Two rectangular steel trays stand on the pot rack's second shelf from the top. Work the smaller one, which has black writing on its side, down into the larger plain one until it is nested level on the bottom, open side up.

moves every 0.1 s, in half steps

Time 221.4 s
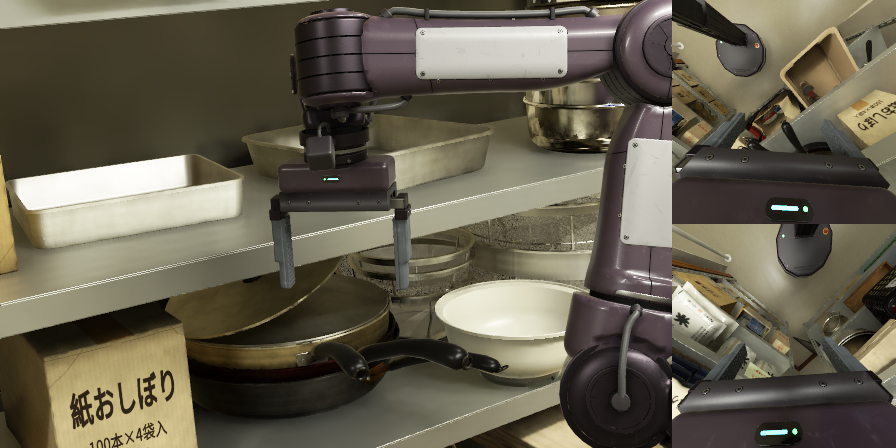C514 R686602511500600500403500523110e709534439 L496578486500600499403500523110e569522465

R499498498 L501500496500500500492
L499498498497502503500
R501500496 L497496499494508506484
L494492502487514510500e521510521
L492488502481518514477e529514527
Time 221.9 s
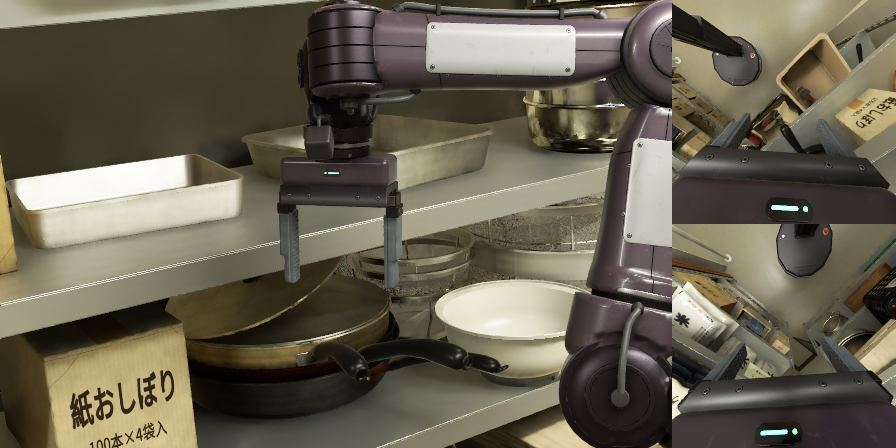C514 R686602511500600500403500523110e709534439 L495577487494599492405497530088e572523468

L491484505480520517500e537522539
L489484505479520519500e539526544
L491488505483516514500e527524540
Le507514529
Le497510524
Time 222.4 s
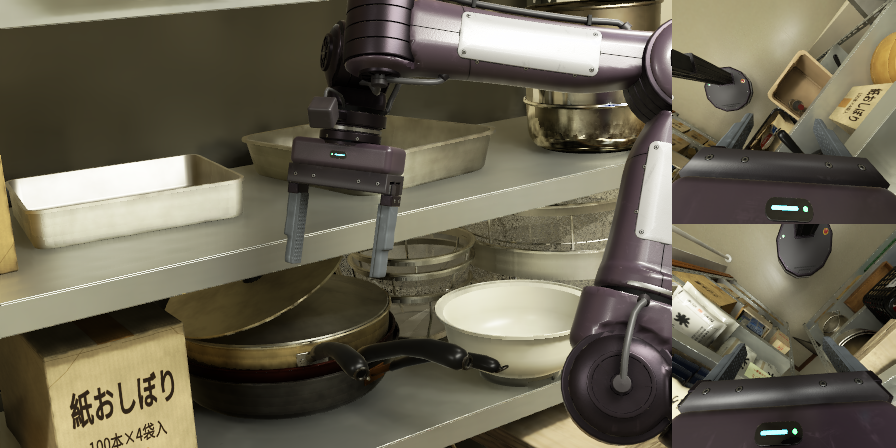C514 R686602511500600500403500523110e709534438 L494574489481596480410491543086e579528478

L494496495497504503492
L490490501487512510500
L490484507480518517484e522546564
L492482513479520519500e522556571
L490480514479522519477e523556560
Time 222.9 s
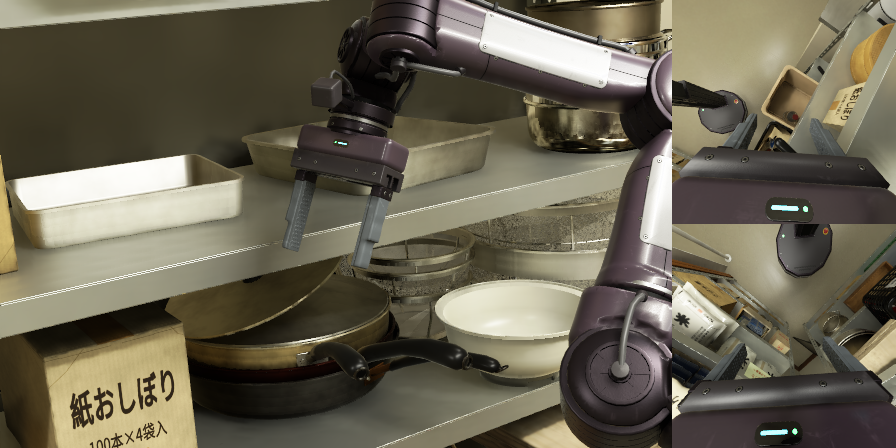C514 R686602511500600500403500523110e709534439 L491571491466589470419488557069e583537491

L488480510478522517500e524554551
L485480507478520517492
L485478505478520517500
L486478509478522517492
L487478512479522519500
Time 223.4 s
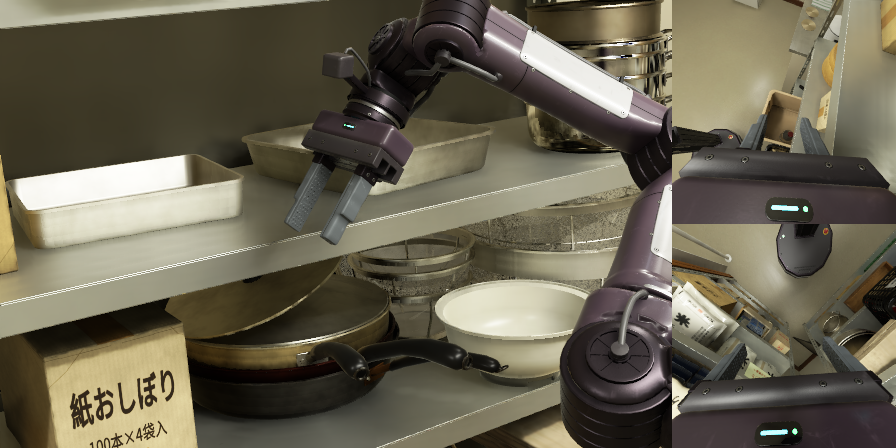C514 R686602510500600500403500523110e709534438 L487565494446575462434490575047e588552503

L488478514479520519492
R500500500 L488478514478520517500
L486478515478522517500
L485478513481522519500
L487480510482518516500
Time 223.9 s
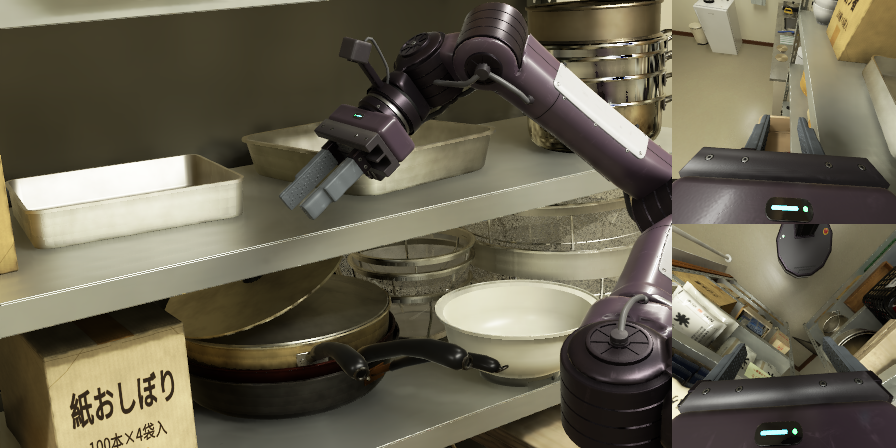C514 R686602511500600500403500523110e709534438 L484559499427556462452497588039e592569510

L490482507485514513500e499544517
L493488504490510509500e494534514
L496496501495504504500
hold
hold
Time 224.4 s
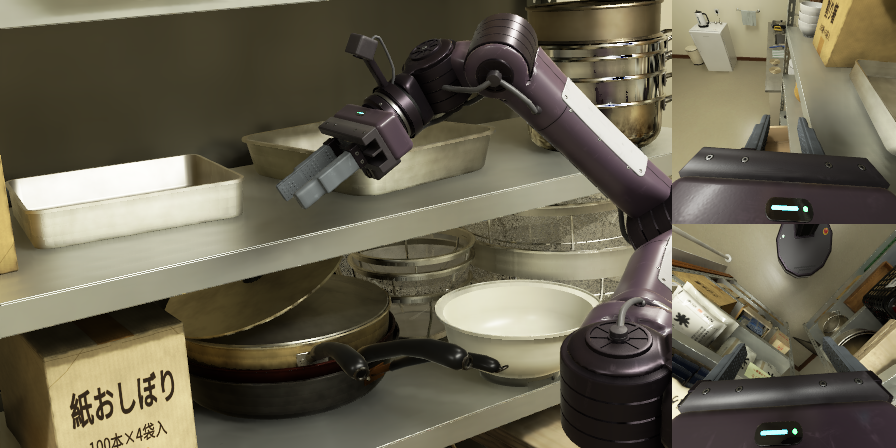C514 R686602511500600500403500523110e709534438 L483557501422550462457500590039e591576513

hold
hold
hold
L498500494
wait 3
L497498497
L487494498498498501500e497492499
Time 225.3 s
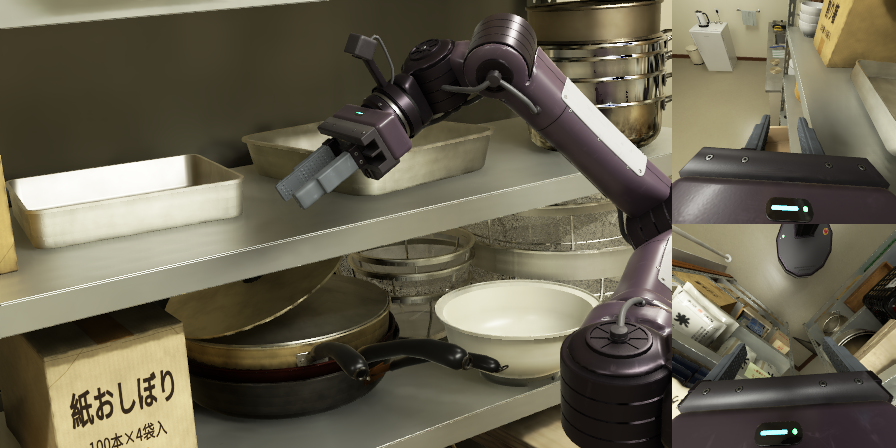C514 R686602511500600500403500523110e709534438 L482557500422550462457500590039e591575513

L471488503492496502500e489482499
L457482509489496504500e484478501
L445480519487496504500e479470500
L436482530485494505500e475464499
L433484542487496504500e468460499
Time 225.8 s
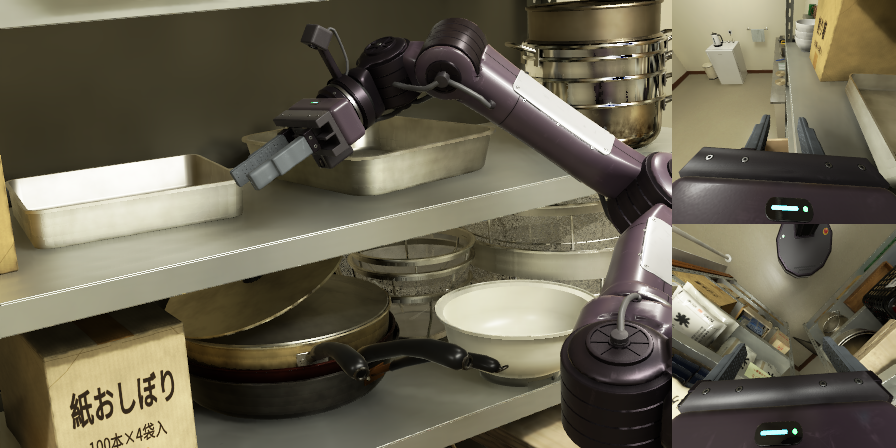C514 R686602511500600500403500523110e709534438 L469552506423542453452510587039e586568513

L434488552489500505500e465460496
L440494563493502504500e465460494
L449502572e462456491
L461506577504504501500e463458489
L475508575510506499500e465462488
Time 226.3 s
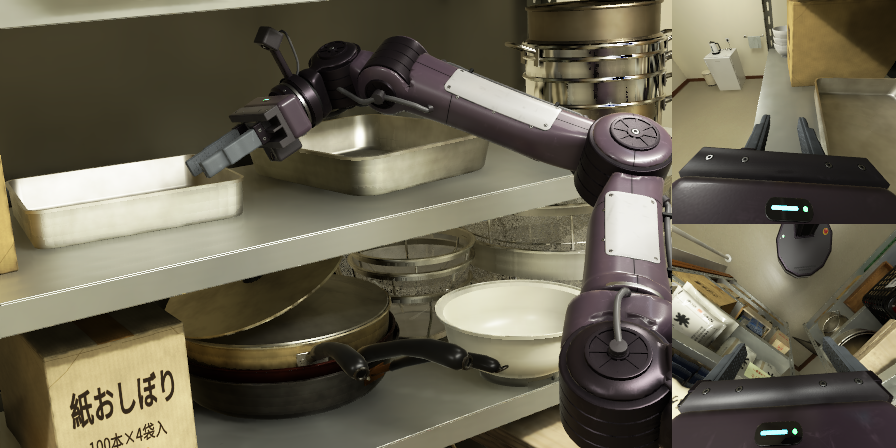C514 R686602511500600500403500523110e709534438 L455553526421540453453511588039e575556511

L488508569514506498500e469466487
L498508561516506497500e472470486
L505506551515506495500e476476489
L509502537513504496500e481484491
L509500522510502497500e486490496
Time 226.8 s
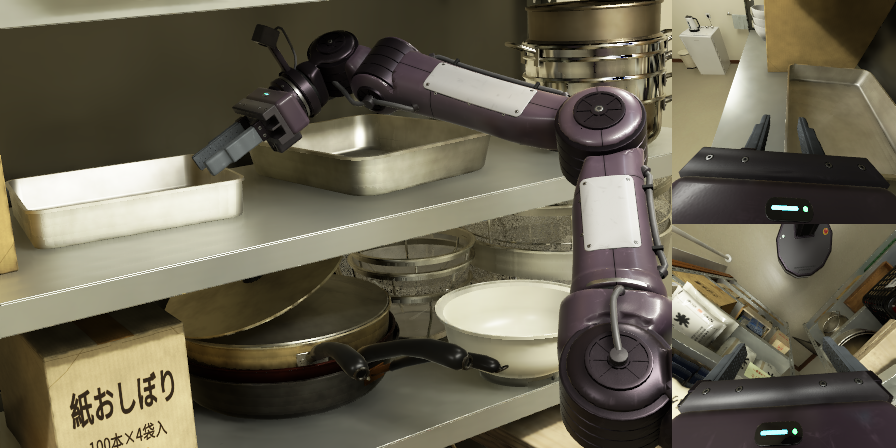C514 R686602511500600500403500523110e709534438 L455555541421549462457501590039e568548507

L505500509
L501498502502500499500
L501498497
hold
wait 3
L503496495
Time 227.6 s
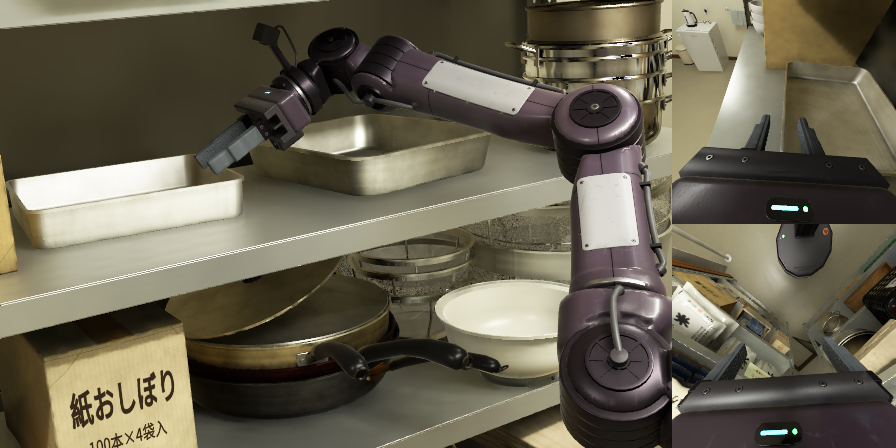C514 R686602511500600500403500523110e709534438 L455555542422550463457500590039e567547507

hold
L503498497
hold
hold
L498504494
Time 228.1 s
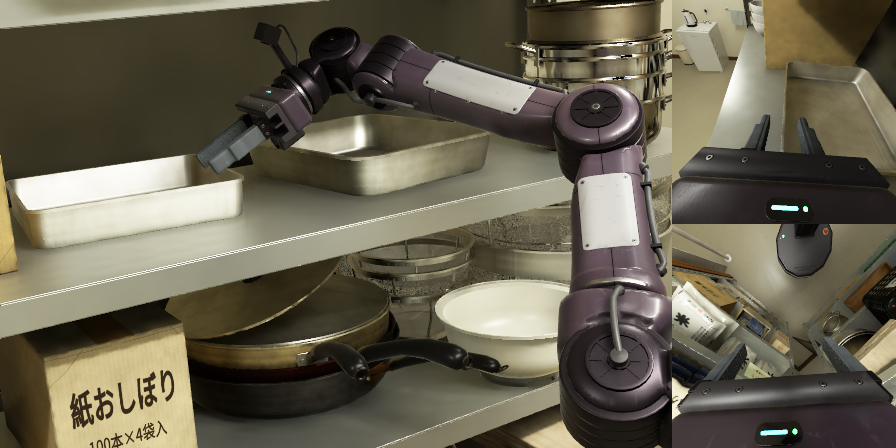C514 R686602511500600500403500523110e709534438 L455554542422550463457500590039e567547507

L496512493
L491522492
L486530490
L482538489
L482538489
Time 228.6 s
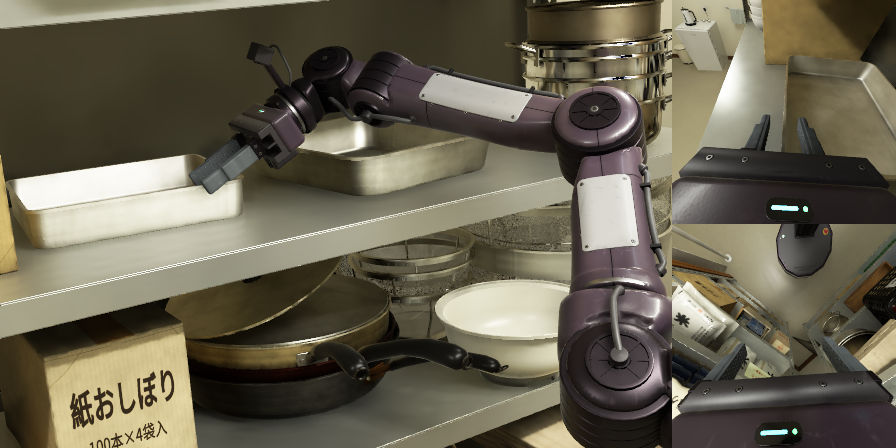C514 R686602511500600500403500523110e709534438 L452562541422550463457500590039e567548508

L484532490
L489524491
L493516492
L496508493
hold
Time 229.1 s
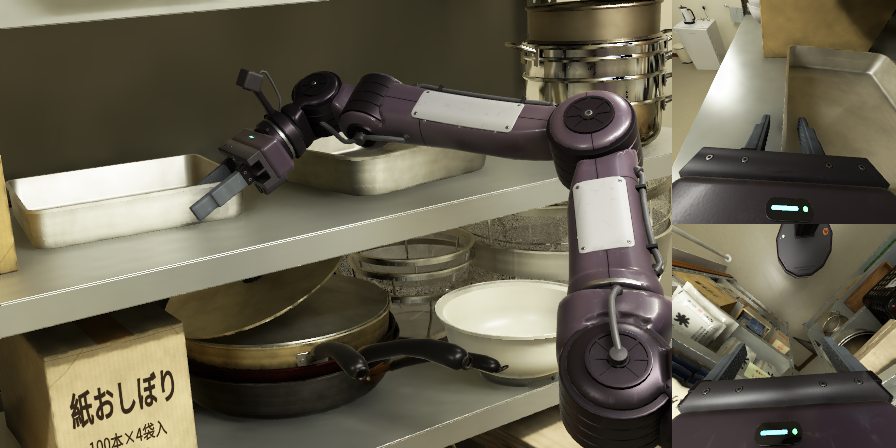C514 R686602511500600500403500523110e709534438 L449568539422550463457500590039e567549509

L501500496
L501500496500500500461
hold
hold
hold
hold
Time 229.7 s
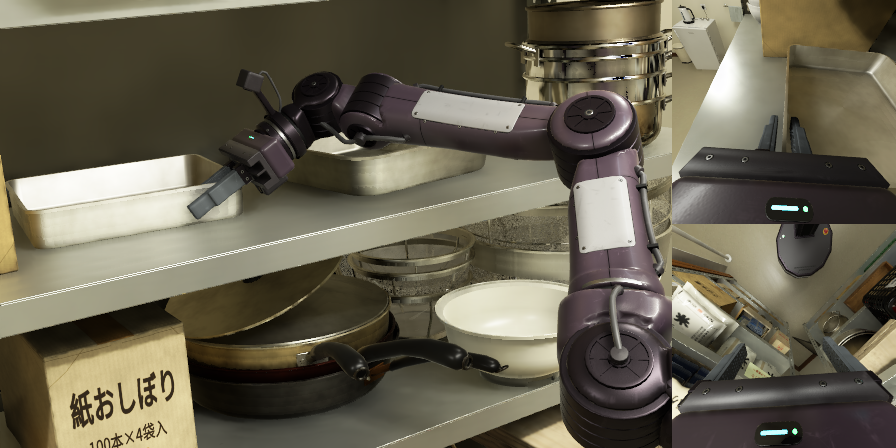C514 R686602511500600500403500523110e709534438 L449568539422550463457500590010e567549508

hold
hold
hold
hold
L500494494500500500500
L501488496
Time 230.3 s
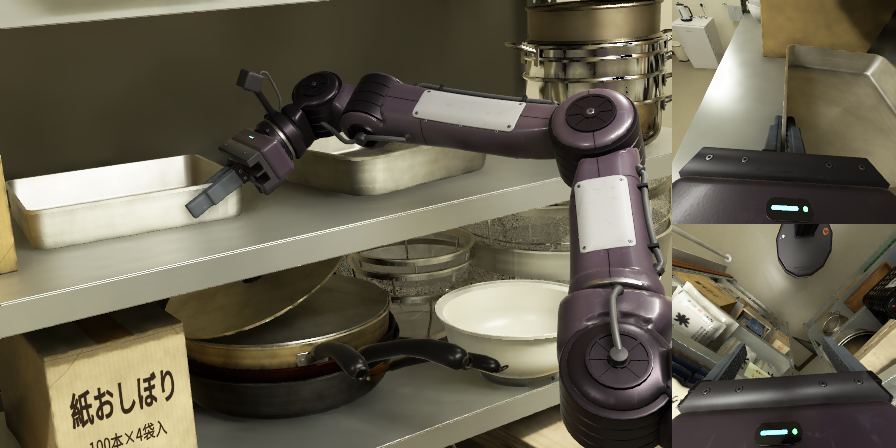C514 R686602511500600500403500523110e709534438 L449568539421550464458498591006e567548508

L501476497505500503500
L501466497510500505500
L501456497515500508500
L503450497518498509500
L503450497516500512500
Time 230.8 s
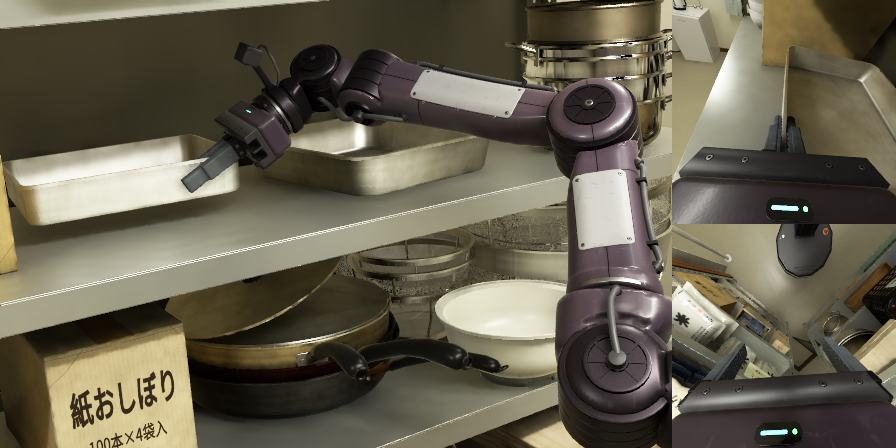C514 R686602511500600500403500523110e709534438 L448558540420551468457488590006e566545506

L503458497514500510500
L503470497511500509500
L501480497509500508500
hold
L503492497
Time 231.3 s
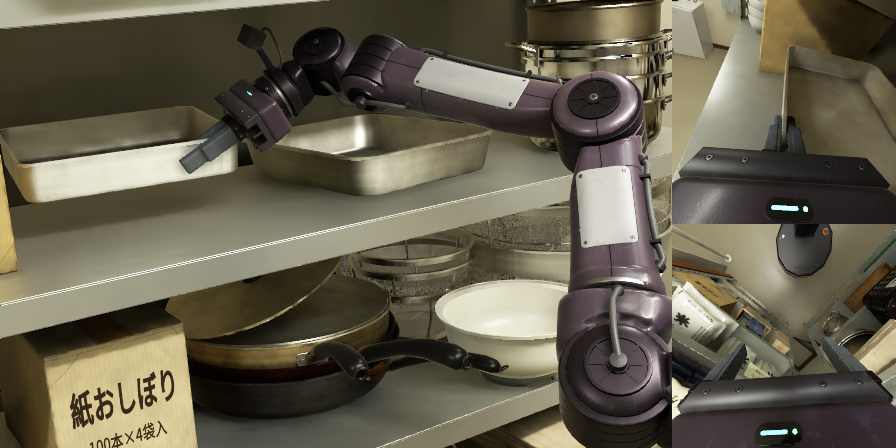C514 R686602511500600500403500523110e709534438 L448554540418549472458481589006e567543504

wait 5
L503494497
hold
hold
hold
hold
Le501512510
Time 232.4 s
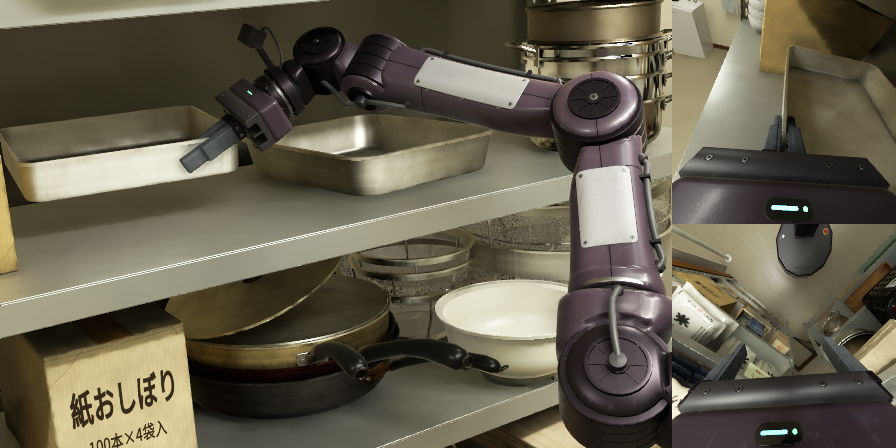C514 R686602511500600500403500523110e709534438 L448553540418549472458481589006e567543504

Le503518516
Le502524520
Le499530525
Le497536532
Le493544538
Le488552543
Le482558550
Le474566556
Le465574561
Le456580568
L507494496503504503500e459584571
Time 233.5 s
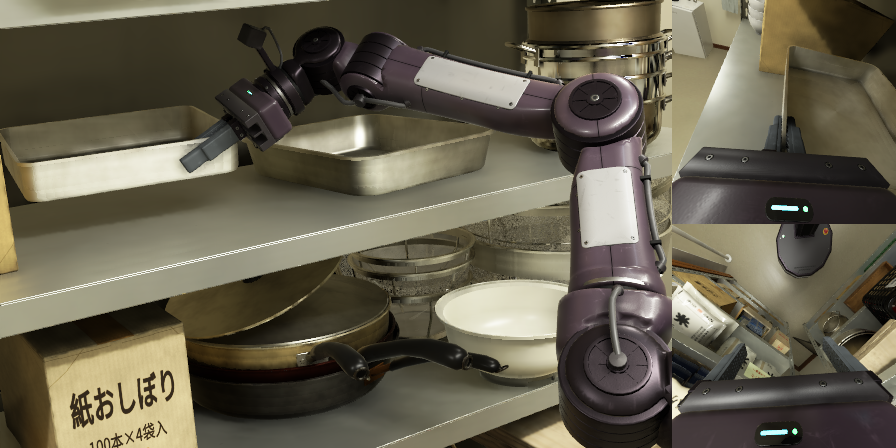C514 R686602511500600500403500523110e709534438 L448553541417549472459481589006e567544504

L511494495503508503500
L533502485500512500500
L554508479499518496500
L557502482499526498500
L544488493501530502500
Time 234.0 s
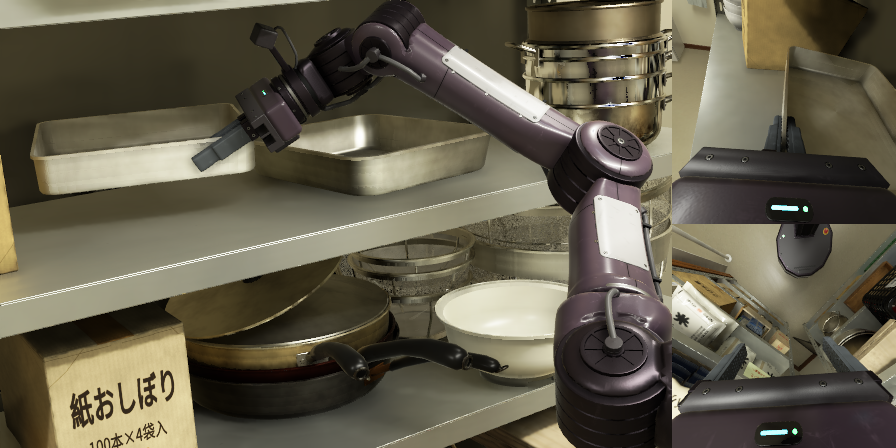C514 R686602511500600500403500523110e709534438 L453553541413549489478482596006e570558514

L532486496501530504500
L529490499501532504500e530508497
L527494506501532502500e524508497
L525494513501532504500
L527494519501532504500
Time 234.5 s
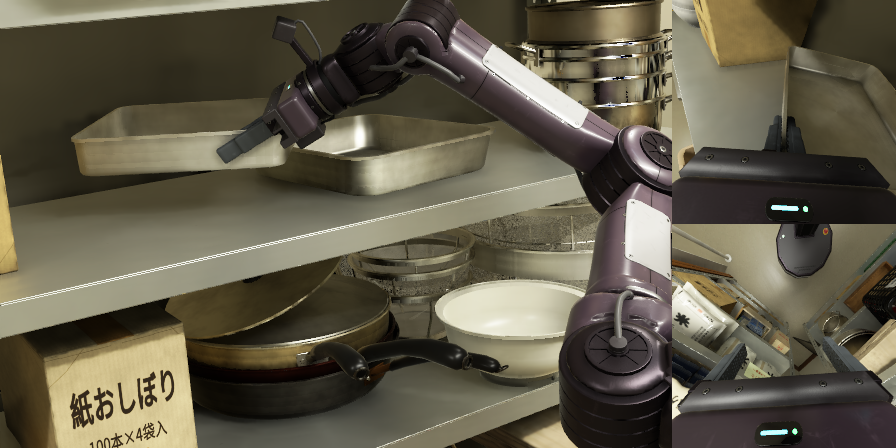C514 R686602511500600500403500523110e709535438 L461552543414549517510483598006e579560512

L532492522503532501500
L534490523503532501500
L535492525503534503500
L535494531503534503500
L537494539503532501500
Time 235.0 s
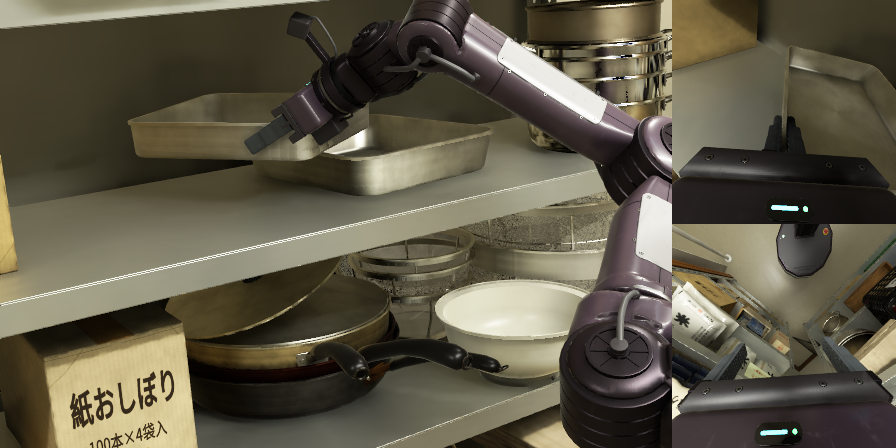C514 R686602511500600500403500523110e709535438 L470551552424549544541484590006e583557509

L540496548501532502500
L544494553501534502500
L549494558503534501500
L554494561503532501500e503478484
L556494558501528502500
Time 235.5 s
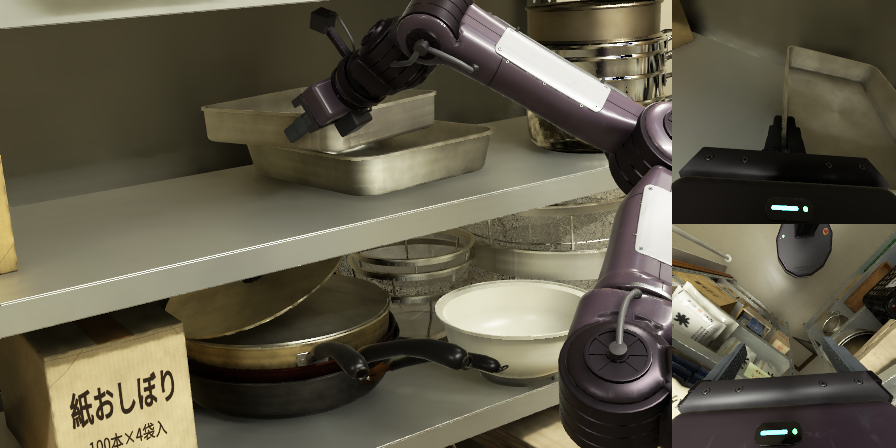C514 R686602511500600500403500523110e709535439 L483551569441550564568487572006e584553505

L557494554501524504500
L550496545503520503500
L540496534503516501500
L527496519
L515496508504504499500
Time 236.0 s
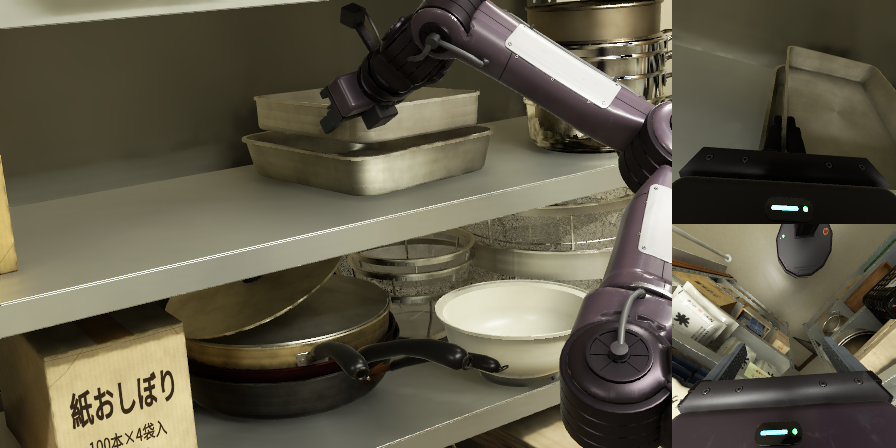C514 R686602511500600500403500523110e709535438 L494551580450549571578490562006e586553504

hold
hold
L501494496505500496500
L501496496
hold
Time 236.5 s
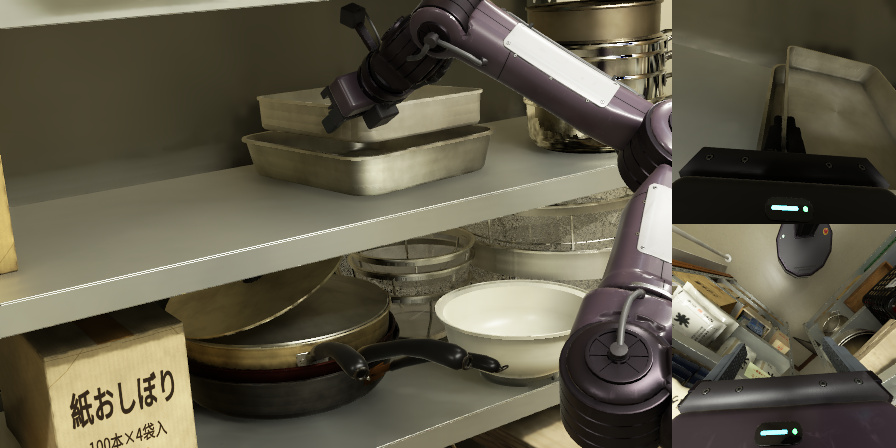C514 R686602511500600500403500523110e709535438 L494551580451550572578489561006e586552504

L501500496
L500506494
L500514494505500496500
L498522494
L498526494501500497500
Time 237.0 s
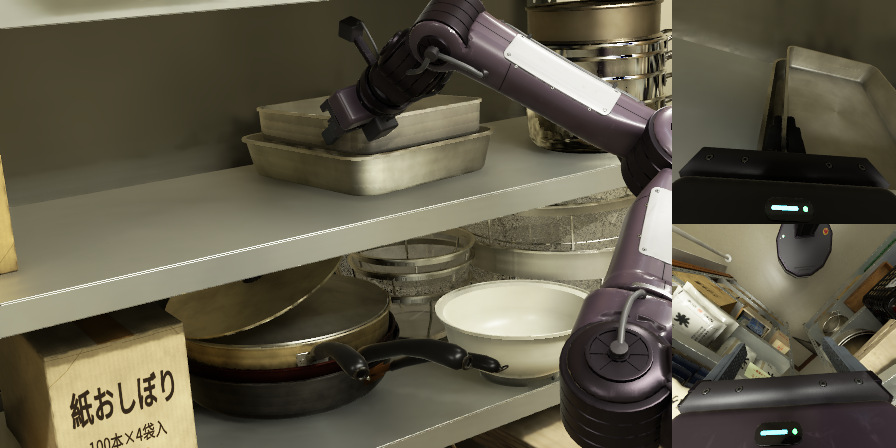C514 R686602511500600500403500523110e709535438 L494555580452550572578488561006e587554505

L500528494497500499500
L502528493492502496500
L502524493488502495500
L500516494486500496500
L502514493486500496500e483484499
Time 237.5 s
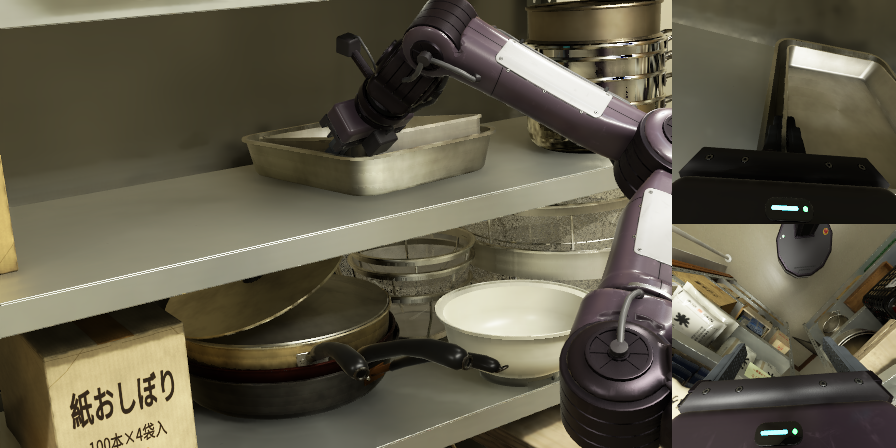C514 R686602511500600500403500523110e709534438 L494562579454559566578493562006e585555506

L502512493486502496500e485478492
L500510494491502497500e486484496
L501504496495500497500e491492499
hold
L499502498
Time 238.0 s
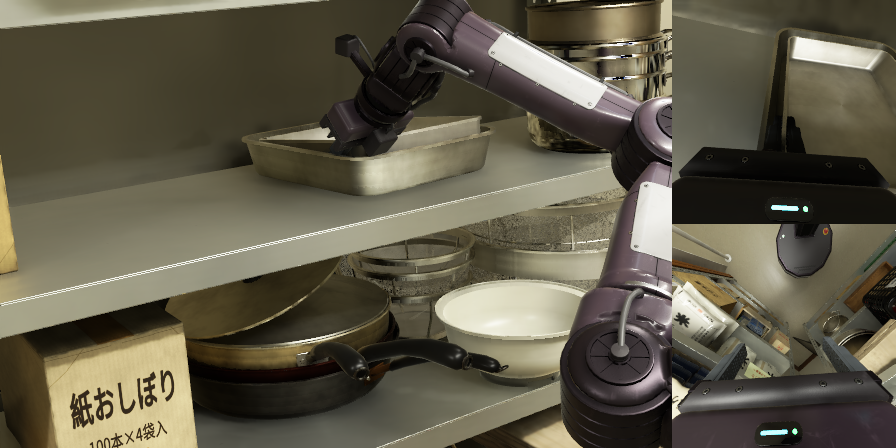C514 R686602511500600500403500523110e709535439 L494564578455563563579495562006e584551505

hold
L499502498496500501510
L499502498496500501508
hold
hold
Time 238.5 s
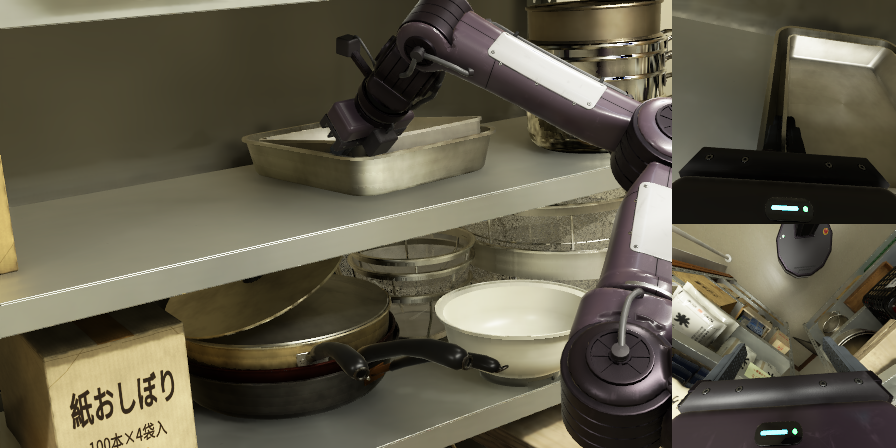C514 R686602511500600500403500523110e709534439 L494564579455564562579497561010e584552505

hold
hold
L496498495502500499500
L498492492503500501500
L503482489506500505500
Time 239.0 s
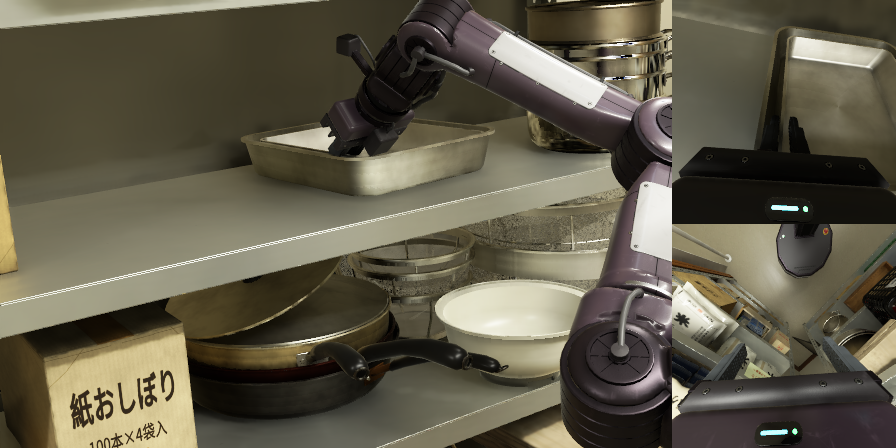C514 R686602511500600500403500523110e709534439 L494563578454563562579497562014e584551505

L507470483508500506500
L511464476511500507500
L509462470511500509500e523514499
L499468463509500510540e516520505
L481478453507500508540
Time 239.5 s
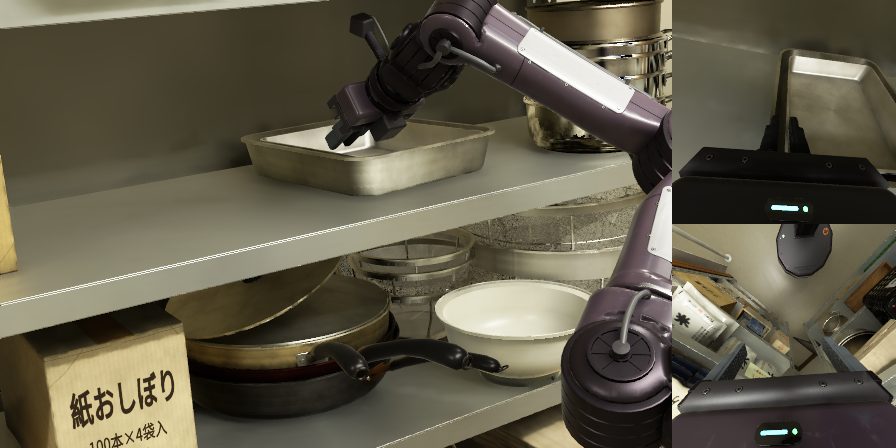C514 R686602511500600500403500523110e709534438 L495554571450554568579497561014e589553503

L465488440504500505540
L451492423504498505540
L443494411504498505540
L440494408502500506540e476468489
L444496413501500504540e478452469
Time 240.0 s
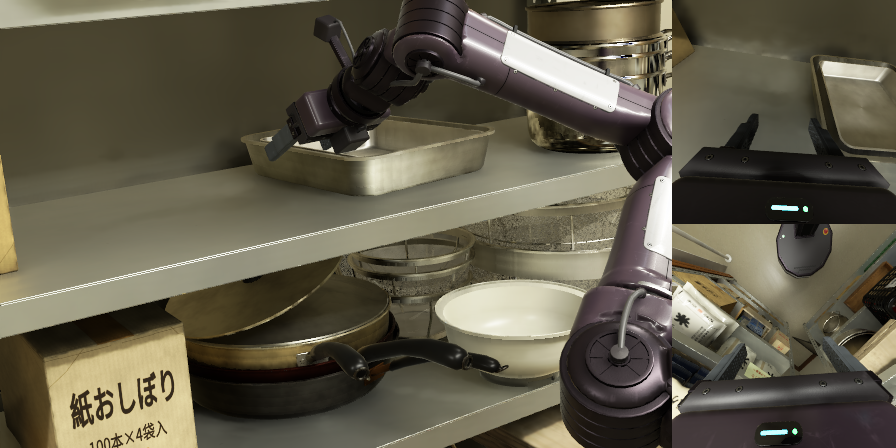C514 R686602511500600500403500523110e709534439 L481553549447549569579500562079e586548501

L451498423501500502538e481448460
L465498440501500502500e483464472
L477498461
L488502481
L496500493
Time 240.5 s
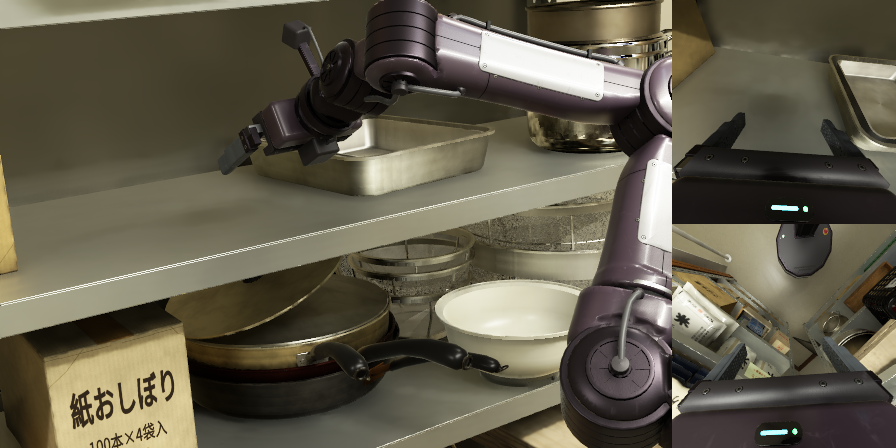C514 R686602511500600500403500523110e709534439 L474553538446548569579500561110e581540495

hold
hold
hold
hold
hold
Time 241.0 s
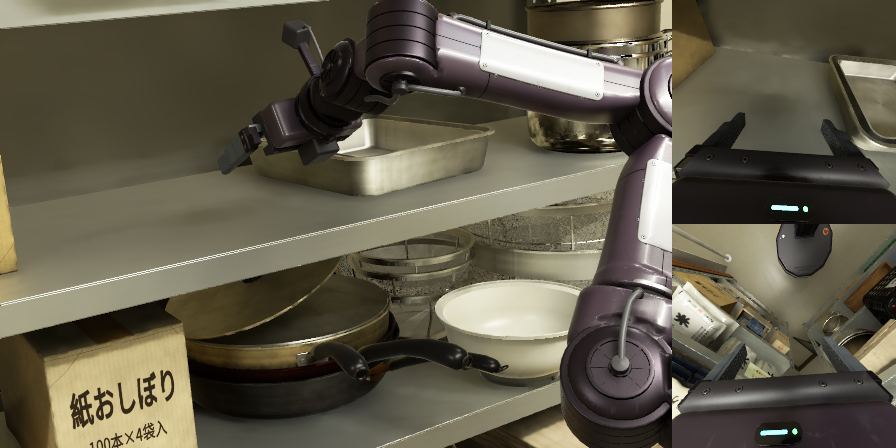C514 R686602511500600500403500523110e709534439 L474553538446548569579500562110e581539495

L497500497
L496502499
hold
hold
L501498496
hold
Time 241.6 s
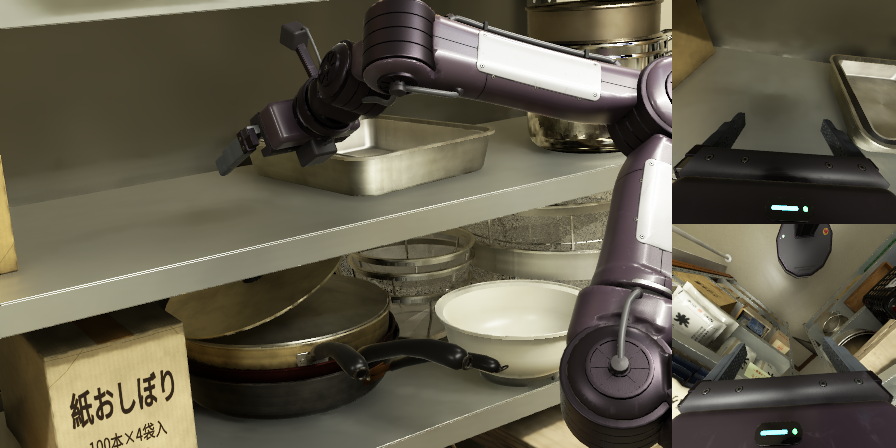C514 R686602511500600500403500523110e709534439 L474553538446548569579500562110e581539495

hold
hold
hold
hold
hold
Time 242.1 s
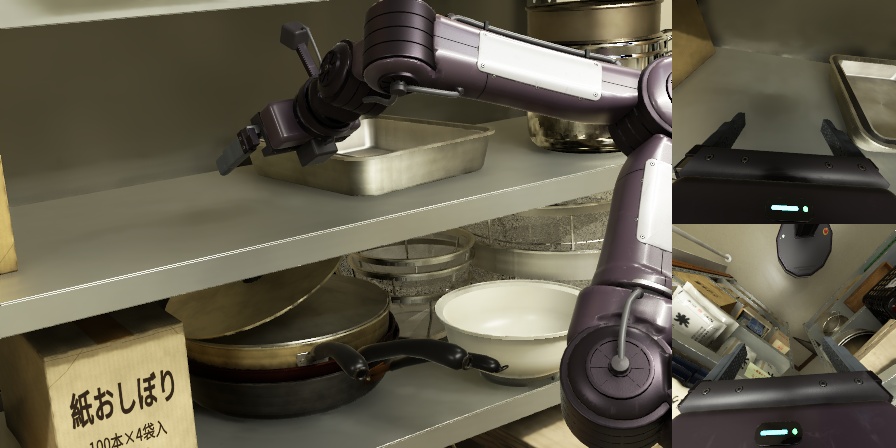C514 R686602511500600500403500523110e709534439 L474553538446548569579500562110e581539495

hold
hold
hold
hold
hold
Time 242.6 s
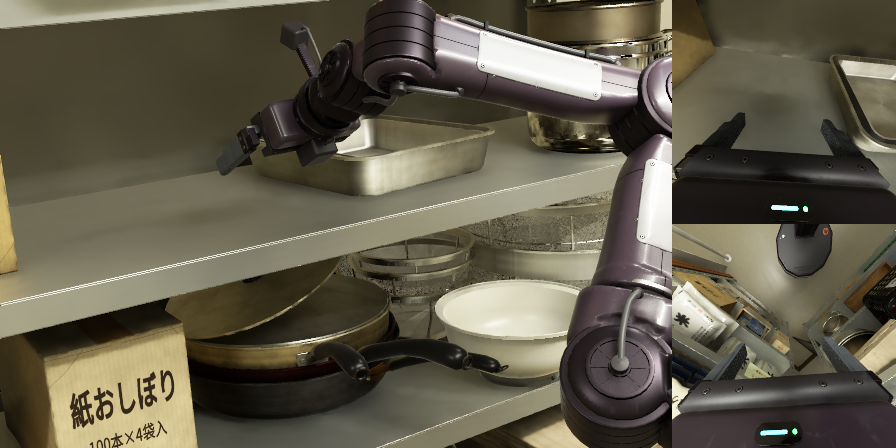C514 R686602511500600500403500523110e709534439 L474553538446548569579500562110e581539495

done
